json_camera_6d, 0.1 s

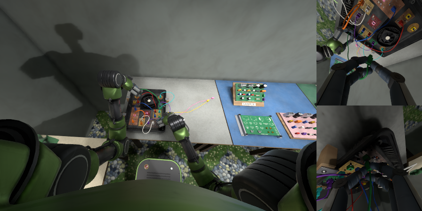R 2 114 796, -59 26 77, -55 57 -61, 0, tips 0 -11 146, 12 9 143, -12 -3 137. L -110 -84 678, 55 33 77, -45 -66 60, 0, tips 0 9 146, 12 -11 145, -12 1 139. Base. Camera 802, 0 -52 -85
{"right": {"position": [0.002, 0.114, 0.796], "rotation": [0.598, 0.779, 0.191, -0.548, 0.570, -0.612], "gripper": 0.000, "thumb": [0.000, -0.011, 0.146], "index": [0.012, 0.009, 0.143], "middle": [-0.012, -0.003, 0.137]}, "left": {"position": [-0.110, -0.084, 0.678], "rotation": [-0.707, 0.674, 0.214, -0.448, -0.661, 0.602], "gripper": 0.000, "thumb": [0.000, 0.009, 0.146], "index": [0.012, -0.011, 0.145], "middle": [-0.012, 0.001, 0.139]}, "base": [0.000, 0.000, 0.000]}

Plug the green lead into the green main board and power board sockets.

{"right": {"position": [-0.001, 0.116, 0.801], "rotation": [0.581, 0.797, 0.166, -0.585, 0.551, -0.595], "gripper": 0.000, "thumb": [0.000, 0.010, 0.136], "index": [0.012, -0.015, 0.129], "middle": [-0.012, -0.005, 0.136]}, "left": {"position": [-0.110, -0.084, 0.678], "rotation": [-0.707, 0.674, 0.215, -0.448, -0.661, 0.602], "gripper": 0.000, "thumb": [0.000, -0.011, 0.137], "index": [0.012, 0.014, 0.131], "middle": [-0.012, 0.006, 0.136]}, "base": [0.000, 0.000, 0.000]}
